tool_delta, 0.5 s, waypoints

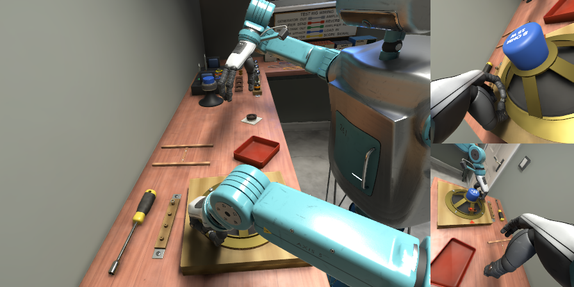R 50 247 674, 0 100 0, -77 0 -64, 81, tips 15 -1 124, 21 94 126, 4 95 126. L -51 433 319, 0 100 0, 72 0 -69, 0, tips 12 -38 106, 25 -55 108, 7 -44 76. Base. Camera 1310, -5 53 85, 100 10 0

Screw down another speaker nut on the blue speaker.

R500500500500500500501t500500500i500500500m500501500 L499499501500500500504t503505500i498493500m500500499 B500500500
